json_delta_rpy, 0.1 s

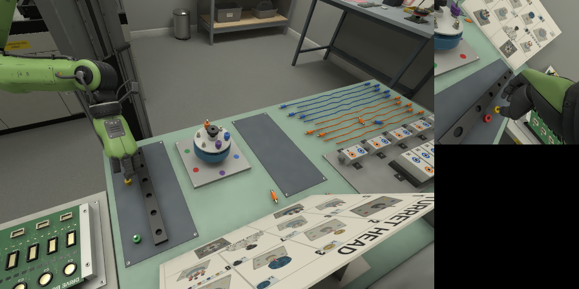R 344 -363 917, -9 -16 -98, 88 -48 0, 18, tips 15 30 124, 24 63 126, 6 63 125, -10 40 66. Base. Camera 665 -560 1365, -26 62 -74, 90 43 5

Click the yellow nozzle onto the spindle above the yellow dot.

{"arm": {"position": {"x": -0.6, "y": -1.3, "z": -4.5}, "rotation": {"roll": 0.0, "pitch": 0.0, "yaw": 1.0}}}
